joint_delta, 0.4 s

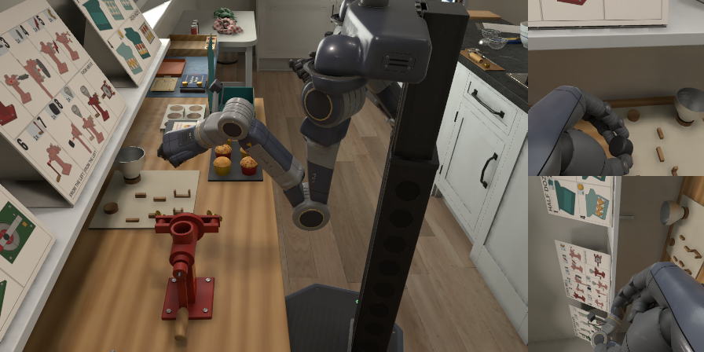R joints -8 -40 70 127 139 -94 55, 219 -217 385, 7 87 48, 90 15 -41, 29, tips 15 16 124, 15 77 125, 7 43 74, -10 40 66, -21 39 60. L joints -26 10 42 133 15 -92 30, 444 184 245, 32 -53 -79, -88 -46 -5, 15, tips 15 -31 124, 24 -60 125, 6 -62 125, -11 -42 56, -22 -42 51. Torso joints 608. Base. Camera 18 1039 781, 20 -82 -54, -97 -25 2

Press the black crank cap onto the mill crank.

R496502502497499501501499t500499500i500500500m500500499r500500499l500500500 L498501498499496501502485t504475490i498512495m499511496r500500500l501501500 B416573556
